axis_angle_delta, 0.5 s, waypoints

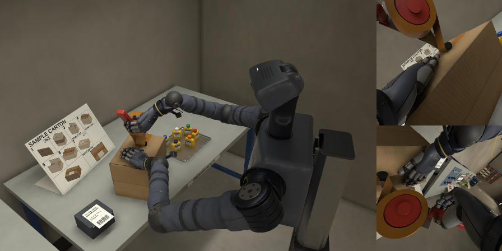R 659 -175 372, 97 -12 -22, -2 83 -55, 16, tips 10 27 125, 24 57 124, 4 59 125, -12 60 122, -28 59 109. L 644 -165 140, 40 -21 -89, -80 40 -45, 29, tips 56 -103 75, 27 -142 98, 4 -153 102, -18 -145 97, -40 -123 85. Base. Camera 44 827 1088, 28 -79 -54, -95 -32 -2

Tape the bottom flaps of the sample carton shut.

right position: 0.1 -0.1 -0.2; rotation: 0.82 0.57 -0.08 0.6; gripper: 0.1; thumb: 1.5 4.1 -1.8; index: -0.4 -1.7 -0.8; middle: 0.0 -0.7 -0.3; ring: 0.0 -0.7 -0.3; little: -0.1 -0.4 -0.1
left position: -8.6 -1.0 2.8; rotation: 0.46 0.89 0.04 1.4; gripper: 3.0; thumb: -0.1 0.0 -0.1; index: 0.0 0.0 -0.1; middle: 0.0 0.0 0.0; ring: 0.0 0.0 0.1; little: 0.0 0.0 0.0
base: 0.0 0.0 0.0
